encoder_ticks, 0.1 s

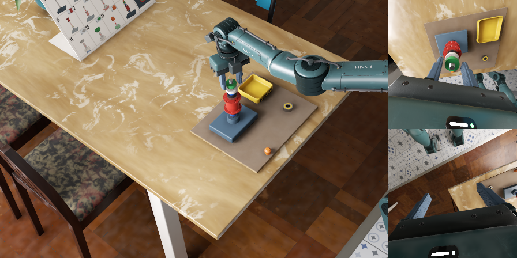R joints 95 7 -77 113 100 -100 108, 286 40 364, 0 0 -100, 0 100 0, 110. L joints 81 47 -83 44 85 -86 167, 568 477 213, -2 0 -100, -18 -98 0, 43. Torso joints 466. Camera -449 1240 1573, 54 -32 -78, -60 -79 -9
3133,2126,1172,3337,3191,906,3278,110,2965,2581,1104,2552,3018,1064,3943,43,466

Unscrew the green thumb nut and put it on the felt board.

3133,2126,1172,3337,3191,906,3278,110,2963,2585,1106,2560,3014,1066,3871,43,466
